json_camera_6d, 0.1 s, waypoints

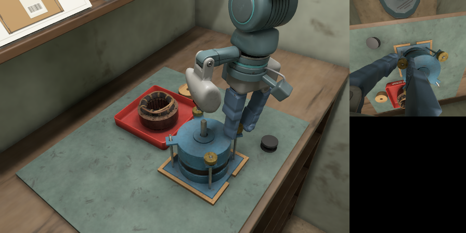R 115 26 598, -6 78 62, -88 25 -39, 23. Camera 545, -6 -74 -66
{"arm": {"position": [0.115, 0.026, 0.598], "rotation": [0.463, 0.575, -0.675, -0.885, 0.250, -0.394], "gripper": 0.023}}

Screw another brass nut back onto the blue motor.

{"arm": {"position": [0.113, 0.022, 0.601], "rotation": [0.164, 0.657, -0.736, -0.983, 0.043, -0.180], "gripper": 0.000}}
